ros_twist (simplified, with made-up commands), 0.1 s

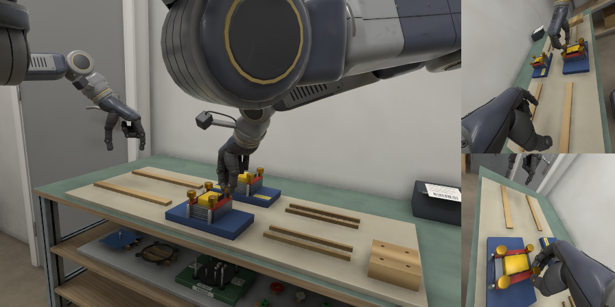R 432 -31 90, 0 0 -100, 67 74 0, 11, tips 15 35 123, 23 61 124, 6 61 124, -10 40 62, -21 39 56. L 435 299 145, 0 -1 -100, -64 77 0, 46, tips 15 -5 125, 15 -88 126, 7 -43 74, -10 -40 66, -22 -39 60. Base. Camera -157 -336 329, 86 45 -23, 47 -88 4

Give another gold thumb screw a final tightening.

right_twist: {linear: {x: -0.003, y: 0.001, z: -0.002}, angular: {x: -0.01, y: 0.02, z: -0.08}}
right_gripper: {position: 0.000}
right_thumb: {thumb_x: -0.001, thumb_y: 0.020, thumb_z: -0.013}
right_index: {index_x: -0.001, index_y: -0.002, index_z: -0.010}
right_middle: {middle_x: 0.004, middle_y: -0.013, middle_z: -0.009}
right_ring: {ring_x: 0.000, ring_y: 0.000, ring_z: 0.000}
right_little: {little_x: 0.000, little_y: 0.000, little_z: 0.000}
left_twist: {linear: {x: 0.000, y: 0.000, z: 0.000}, angular: {x: 0.00, y: 0.00, z: 0.00}}
left_gripper: {position: 0.045}
left_thumb: {thumb_x: 0.000, thumb_y: 0.000, thumb_z: 0.000}
left_index: {index_x: 0.000, index_y: 0.000, index_z: 0.000}
left_middle: {middle_x: 0.000, middle_y: 0.000, middle_z: 0.000}
left_ring: {ring_x: 0.000, ring_y: 0.000, ring_z: 0.000}
left_little: {little_x: 0.000, little_y: 0.000, little_z: 0.000}
cmd_vel: {linear: {x: 0.000, y: 0.000}, angular: {z: 0.00}}
